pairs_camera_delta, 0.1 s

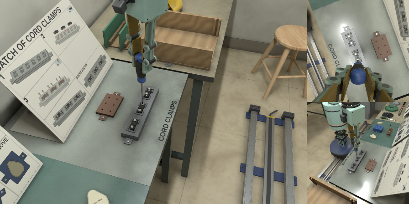R -33 -119 841, 0 70 72, -70 -51 50, 32. Camera 726, 0 -70 -71

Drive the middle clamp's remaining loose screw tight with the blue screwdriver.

position x=+1 y=+4 z=+3 rotation rx=+0.0 ry=+14.7 rz=+15.0 grip=-32
